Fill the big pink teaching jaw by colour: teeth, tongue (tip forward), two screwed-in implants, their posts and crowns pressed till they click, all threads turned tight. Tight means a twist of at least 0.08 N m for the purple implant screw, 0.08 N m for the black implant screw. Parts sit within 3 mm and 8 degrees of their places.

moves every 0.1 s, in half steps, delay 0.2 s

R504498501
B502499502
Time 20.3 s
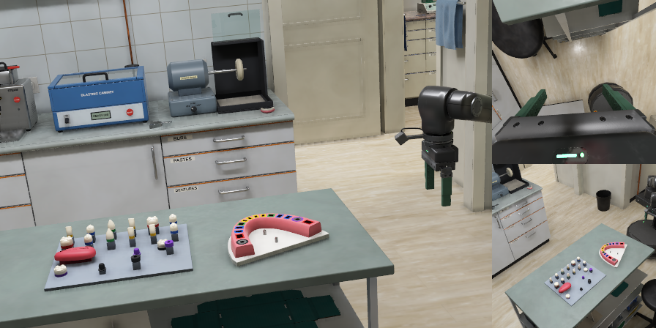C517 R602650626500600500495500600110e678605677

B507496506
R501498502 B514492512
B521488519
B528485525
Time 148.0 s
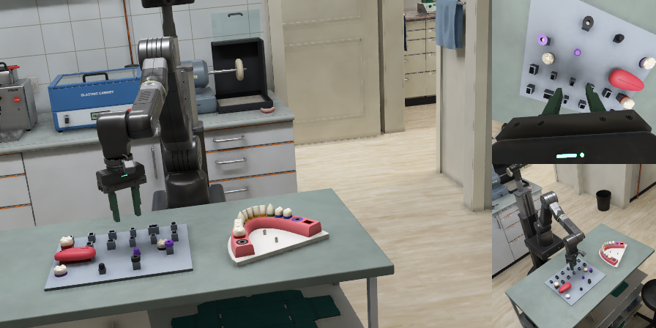C517 R405650631501600500423501436045e426563716

R418500494499432502500
R418500494500432500500
R420504495500434500500
R426506496500436500500
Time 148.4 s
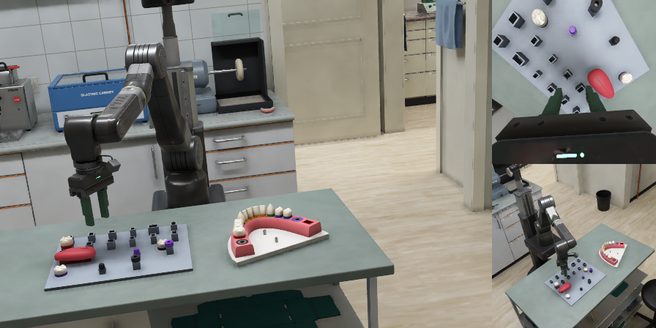C517 R387650629501600501465501406045e417567712

R442510497498446501500
R458516500498462501500
R475516501499480502500
R490514499500492500500
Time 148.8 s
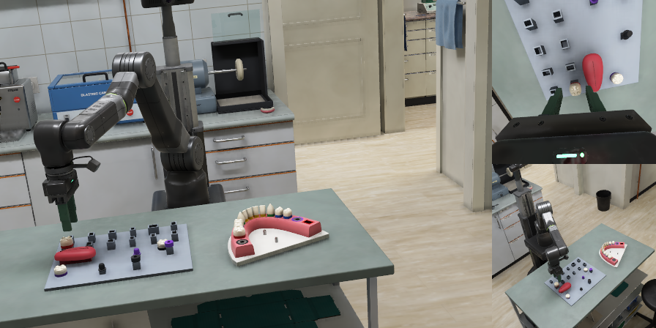C517 R372652628501600500507500400045e411570708

hold
R501500502
hold
hold
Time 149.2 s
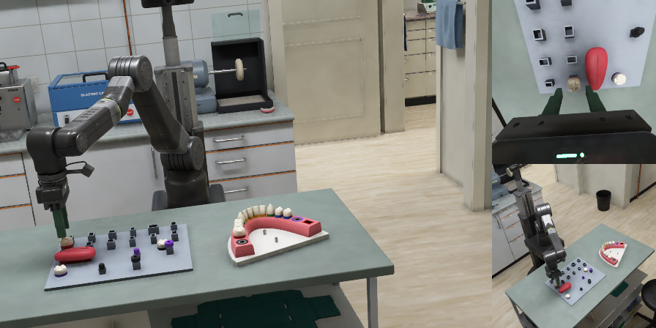C517 R369655628501600500514500401045e410572707

R501498502
hold
hold
hold
R504498501
R506498502
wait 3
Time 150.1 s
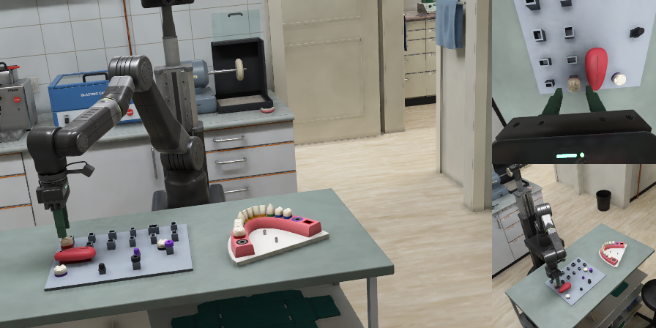C517 R370655628501600500514500401045e410571707

R501510502
R503522503
R503532503
R501534502
R502526501
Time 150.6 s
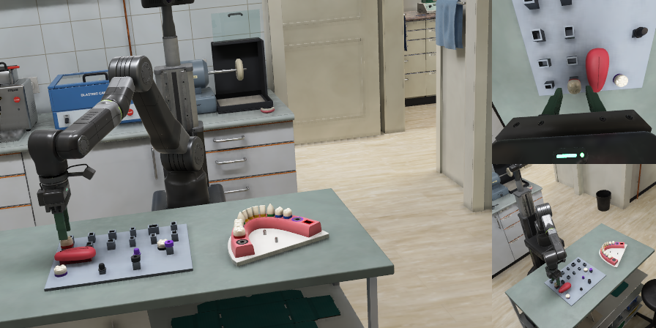C517 R370658628501600500514500401045e410572706

R502516501
R501508502
hold
hold
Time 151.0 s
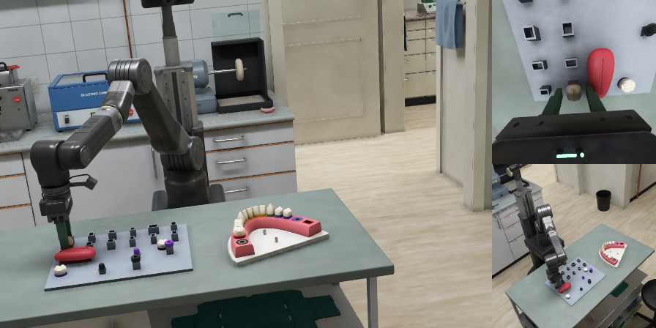C517 R370664628501600500514500401045e410573705

R501496502500498500460
R501496502500498500460
R501498502499500502460
R501498502499500502460
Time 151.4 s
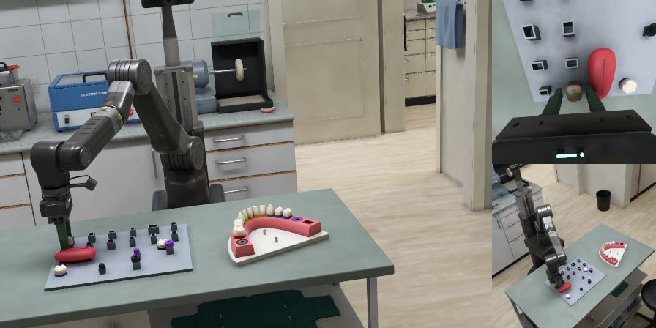C517 R370664628501600500514500401044e410573705

R502498501500500500490
R502498501500500500490
R501496502500500500490
R501482502
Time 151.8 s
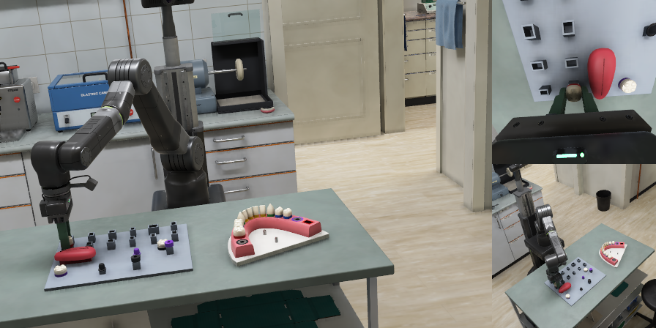C517 R370664628500600500514500401028e410573705

R501464502
R506442502500502500500
R514430502500504500500
R543436503500508500500
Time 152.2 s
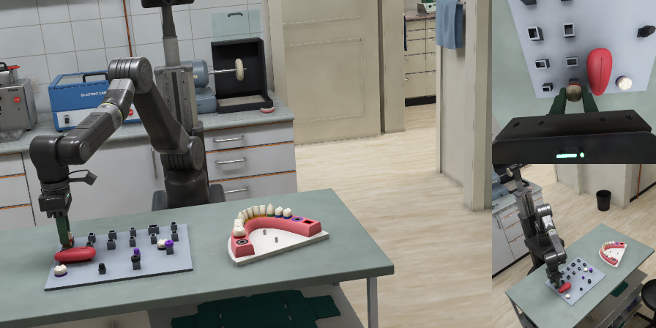C517 R370657628500600500514500401028e410572707

R575452502500514500500
R596470502500516500500
R606484503500518500500
R610494504500518500500
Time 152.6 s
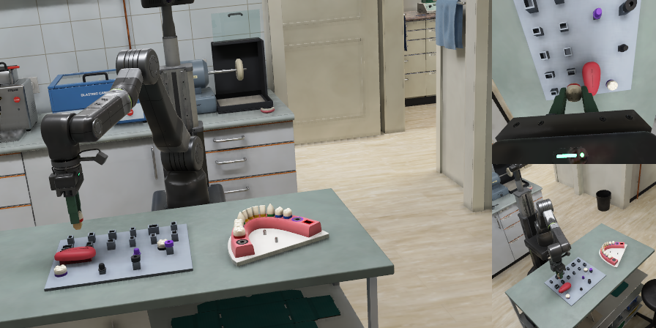C517 R384646628500600500505500400028e418567712

R610496504500518500500
R608498503501518498500
R608496503501518498500
R610496504500520500500
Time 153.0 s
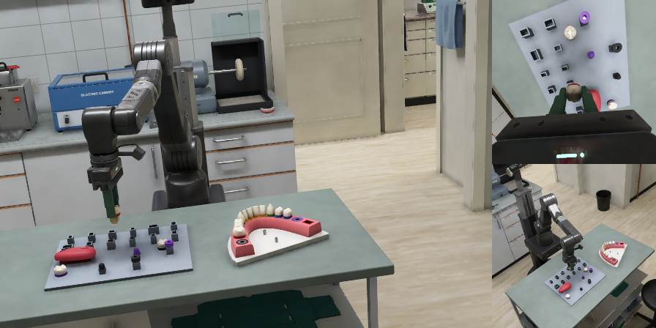C517 R408645628500600500490500400028e428563715

R610496504498520499500
R608498503498518499500
R608498503501518498500
R608498501501518498500
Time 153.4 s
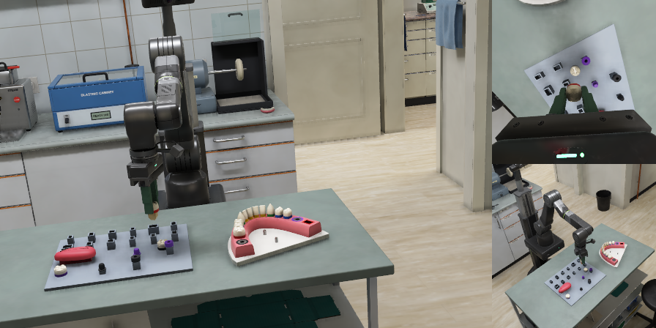C517 R432645629500600500476500403028e438562718

R608496503500518500500
R608496503500518500500
R608498503500518500500
R606498503501518498500
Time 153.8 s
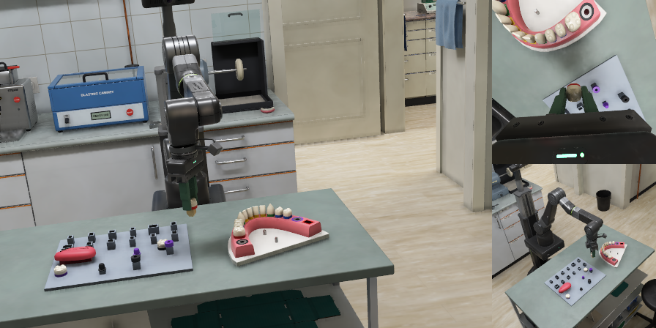C517 R456645629500600500462500407028e447563718

R606496503499518498500
R608498503500518500500
R608498503500518500500
R606498501501518498500
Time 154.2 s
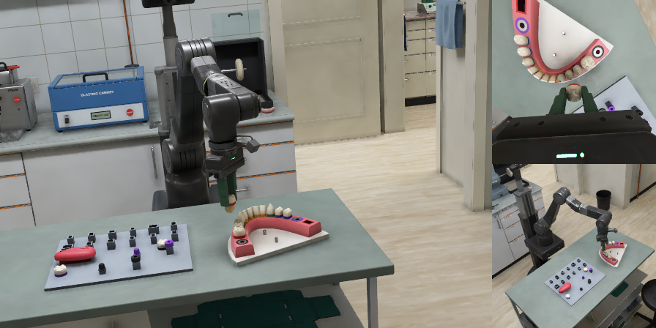C517 R480644629500600500450500414028e458566717

R606496503499520498500
R606498503498520499500
R601496503500518500500
R589498502501516498500
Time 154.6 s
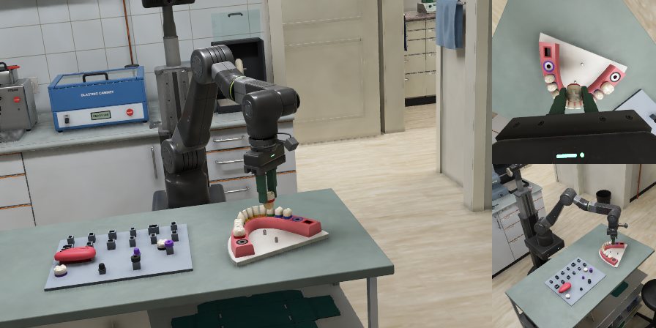C517 R504644629500600500437500422028e470573714

R575500502501514498500
R549510502500510500500
R526522504500506500500
R508534502499504498500
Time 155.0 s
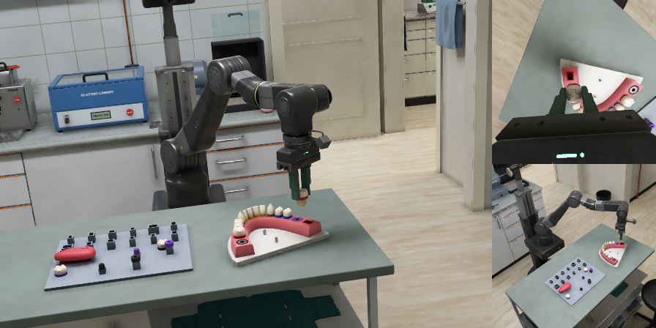C517 R521645629500600500429500429028e479581712

R499540502
R498532501
R498520501
R498508501
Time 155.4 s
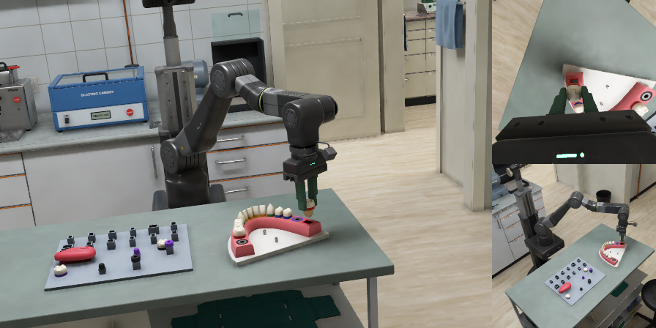C517 R523653629501600500428500430028e480582711

hold
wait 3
R496496501
R493496502
hold
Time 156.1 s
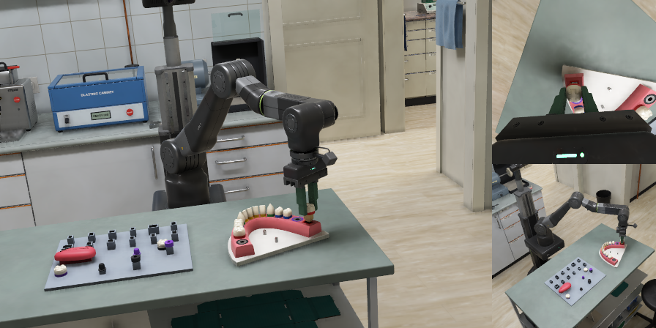C517 R523655629501600500428500430028e480582711

R498498501
hold
hold
hold
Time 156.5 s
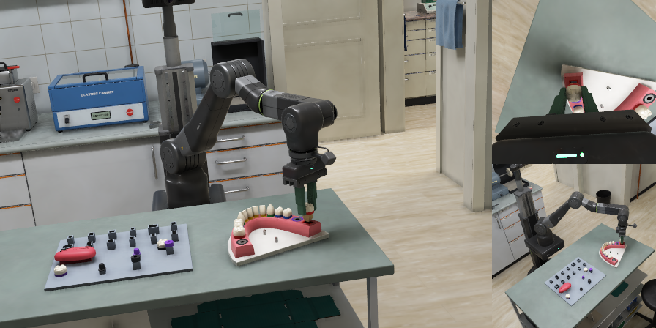C517 R522655629501600500428500430028e480582711

R498500501
R498504501
R497508503
R499508504
R499508502
R498508501
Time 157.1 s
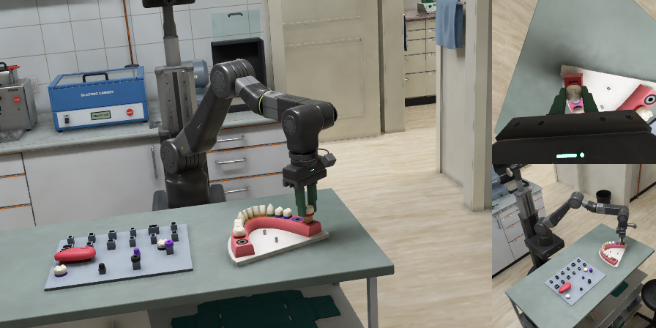C517 R522656629501600500428500430028e480582711

R498508501
R498510501
R498510501
R498508501
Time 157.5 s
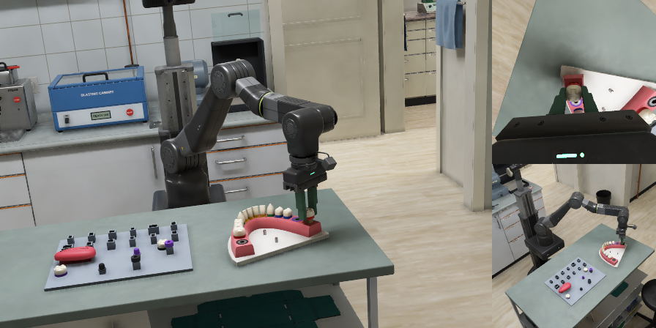C517 R522658629501600500428500430028e480582711

R498508501
R498506501
R498502501
R498500501500500500510
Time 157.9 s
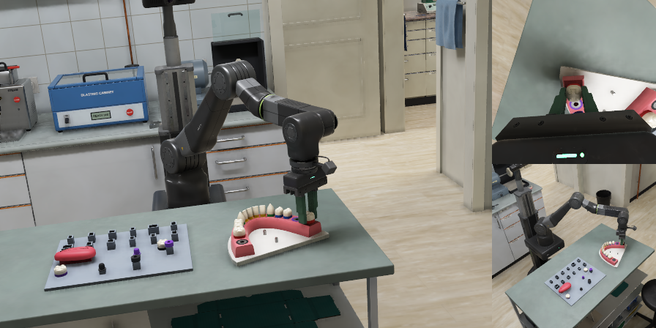C517 R522661629501600500428500430028e480583710

hold
hold
hold
hold
hold
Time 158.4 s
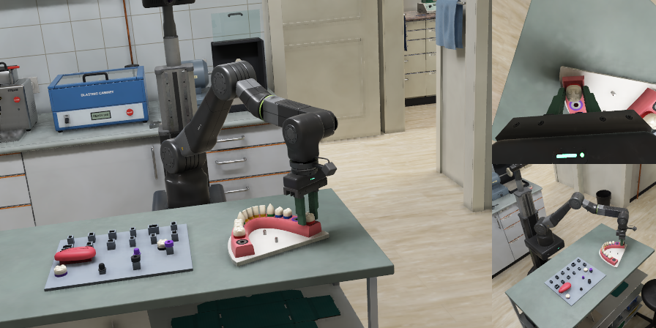C517 R522661629501600500428501430038e481583710

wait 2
R498482501
R498464501
R497450503
R495446503500498500517
R477462499500494500500
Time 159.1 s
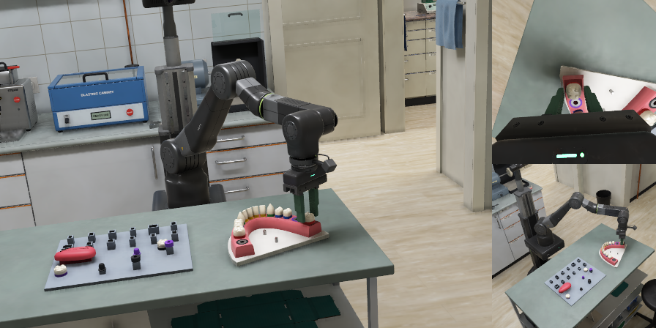C517 R522656629501600500428500430038e480582711

R453484496500490500500
R426496495500488500500
R410498494500484500500
R398498492500482500500
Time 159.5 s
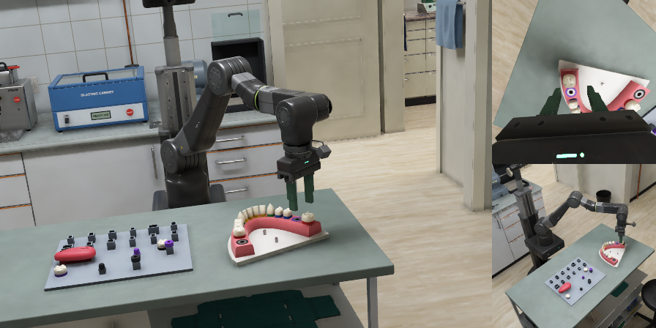C517 R515650629501600500432500426055e474577712

R394498493500482500500
R394500493500482500500
R394500493499482502500
R394500491499482502500
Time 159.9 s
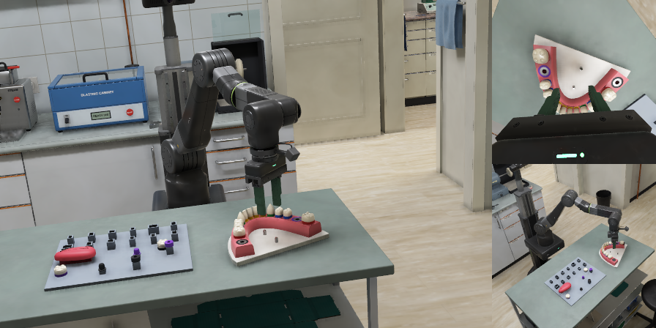C517 R493650627501600500443501418055e463571713

R394498491500482500500
R394498491500482500500
R395500494499482502500
R396500492499482502500
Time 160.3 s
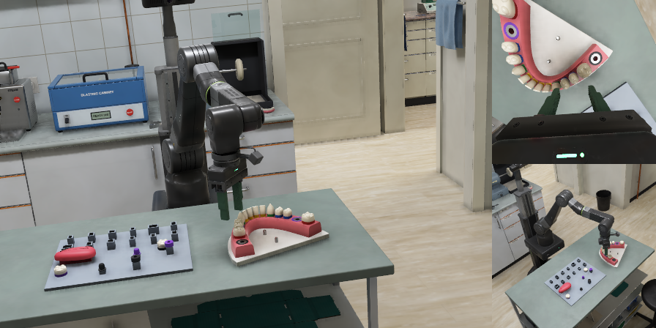C517 R470650624501600500455501411055e453568713

R394500491500482500500
R394500491500484500500
R395500494500484500500
R395500494499482502500
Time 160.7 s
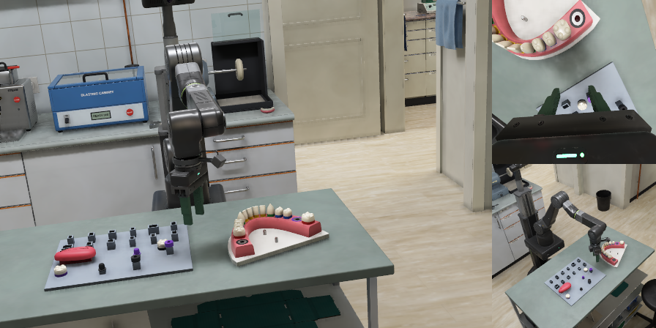C517 R447651622501600500468501405055e443567711

R396500492499482502500
R396500492500482500500
R396500492500482500500
R396500492499482502500
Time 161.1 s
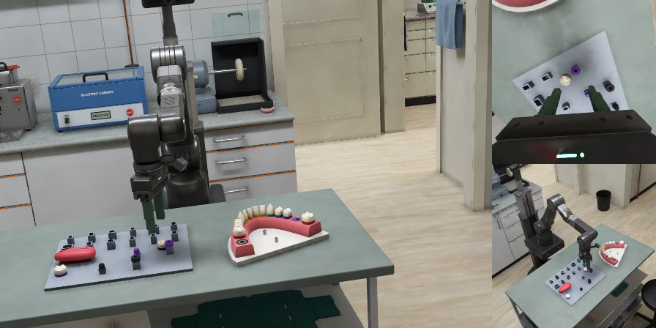C517 R423651620500600500481500402055e433568708

R396500492499482502500
R396500492500482500500
R400504493500482500500
R410510494498484501500
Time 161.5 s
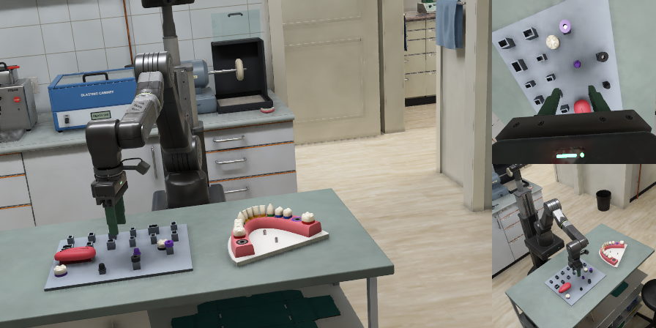C517 R400651618500600501495501400055e423572704

R424516496499484502500
R444522498500486500500
R465526498500490500500
R483522501
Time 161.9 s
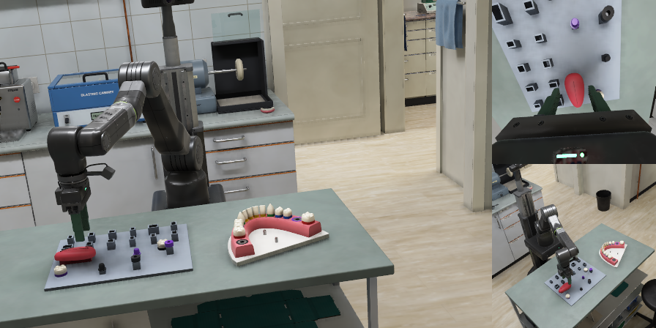C517 R381654616500600500508500400055e414577700

R496516501499498502500
R499508502
hold
hold
